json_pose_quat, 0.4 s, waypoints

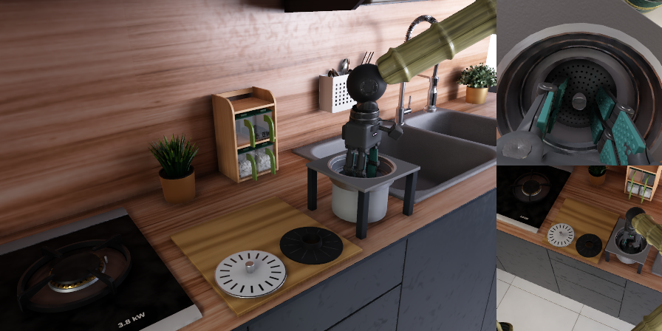R 753 -354 96, 0 0 -100, 5 100 0, 42. Camera 370 449 507, 63 -67 -39, -74 -67 -6
{"arm": {"position": [0.753, -0.354, 0.096], "rotation": [0.000, 0.026, 1.000, -0.002], "gripper": 0.042}}

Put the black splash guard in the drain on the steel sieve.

{"arm": {"position": [0.754, -0.353, 0.107], "rotation": [0.000, 0.027, 1.000, -0.002]}}
